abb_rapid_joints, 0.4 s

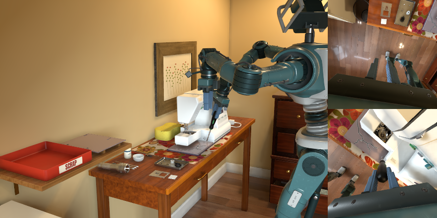R joints 104 27 -128 100 -103 54 -155, 511 -138 948, 30 -3 -95, 76 -59 26, 25. L joints 81 77 -68 123 95 -102 46, 357 328 1098, 0 0 -100, -1 -100 0, 23. Torso joints 474. Base. Camera -177 1588 1382, 50 -84 -21, -86 -51 -2
T_ROB_R: MoveAbsJ [103.8,27.4,-127.6,100.3,-103.0,54.0,-154.9], vmax, fine, tool0;
T_ROB_R: g_MoveTo 25.3;
T_ROB_L: MoveAbsJ [81.1,76.7,-68.5,122.8,95.2,-101.9,45.9], vmax, fine, tool0;
T_ROB_L: g_MoveTo 23.3;
Set_torso [474.1];
Set_base [0.0,0.0,0.0];

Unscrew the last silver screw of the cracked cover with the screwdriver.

T_ROB_R: MoveAbsJ [100.1,29.8,-122.5,100.4,-105.9,57.7,-106.6], vmax, fine, tool0;
T_ROB_R: g_MoveTo 0.3;
T_ROB_L: MoveAbsJ [81.0,76.8,-68.6,123.0,95.0,-101.6,45.9], vmax, fine, tool0;
Set_torso [475.3];
Set_base [0.0,-0.1,0.0];
